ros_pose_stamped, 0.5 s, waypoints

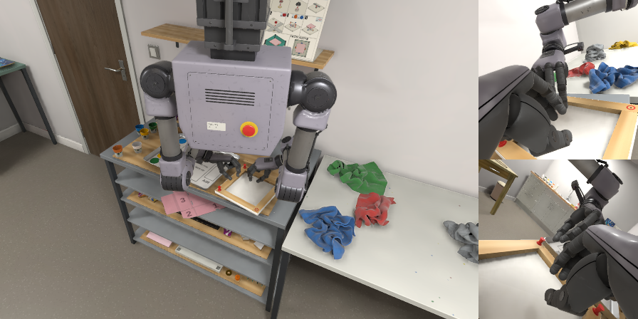R 298 -56 86, -1 38 -92, -6 92 38, 21, tips 15 29 124, 22 65 126, 5 65 125, -11 40 66, -27 37 60. L 280 42 110, -26 -52 -81, -36 83 -42, 22, tips 14 -28 124, 22 -65 125, 5 -65 125, -11 -40 66, -27 -38 59. Base. Camera -759 -112 1019, 78 10 -61, 14 -99 2
right_pose: {position: {x: 0.2976, y: -0.0558, z: 0.0862}, orientation: {x: -0.029, y: 0.981, z: 0.194, w: 0.000}}
right_gripper: {position: 0.0208}
right_thumb: {thumb_x: 0.0145, thumb_y: 0.0289, thumb_z: 0.1240}
right_index: {index_x: 0.0220, index_y: 0.0648, index_z: 0.1257}
right_middle: {middle_x: 0.0050, middle_y: 0.0646, middle_z: 0.1251}
right_ring: {ring_x: -0.0113, ring_y: 0.0399, ring_z: 0.0660}
right_little: {little_x: -0.0270, little_y: 0.0373, little_z: 0.0599}
left_pose: {position: {x: 0.2797, y: 0.0422, z: 0.1101}, orientation: {x: 0.147, y: -0.941, z: 0.250, w: 0.177}}
left_gripper: {position: 0.0221}
left_thumb: {thumb_x: 0.0145, thumb_y: -0.0282, thumb_z: 0.1243}
left_index: {index_x: 0.0221, index_y: -0.0654, index_z: 0.1251}
left_middle: {middle_x: 0.0050, middle_y: -0.0651, middle_z: 0.1253}
left_ring: {ring_x: -0.0114, ring_y: -0.0405, ring_z: 0.0656}
left_little: {little_x: -0.0271, little_y: -0.0377, little_z: 0.0593}
base: {forward: 0.0000, left: 0.0000, turn_left: 0.000}

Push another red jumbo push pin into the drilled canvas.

right_pose: {position: {x: 0.4717, y: -0.1430, z: 0.0922}, orientation: {x: -0.098, y: 0.993, z: 0.047, w: 0.043}}
right_gripper: {position: 0.0214}
right_thumb: {thumb_x: 0.0146, thumb_y: 0.0287, thumb_z: 0.1241}
right_index: {index_x: 0.0222, index_y: 0.0646, index_z: 0.1257}
right_middle: {middle_x: 0.0050, middle_y: 0.0647, middle_z: 0.1251}
right_ring: {ring_x: -0.0116, ring_y: 0.0396, ring_z: 0.0663}
right_little: {little_x: -0.0275, little_y: 0.0370, little_z: 0.0593}
left_pose: {position: {x: 0.2802, y: 0.0422, z: 0.1102}, orientation: {x: 0.147, y: -0.941, z: 0.249, w: 0.177}}
left_gripper: {position: 0.0222}
left_thumb: {thumb_x: 0.0144, thumb_y: -0.0283, thumb_z: 0.1243}
left_index: {index_x: 0.0218, index_y: -0.0654, index_z: 0.1251}
left_middle: {middle_x: 0.0050, middle_y: -0.0656, middle_z: 0.1252}
left_ring: {ring_x: -0.0115, ring_y: -0.0405, ring_z: 0.0658}
left_little: {little_x: -0.0271, little_y: -0.0377, little_z: 0.0587}
base: {forward: 0.0001, left: 0.0001, turn_left: 0.000}
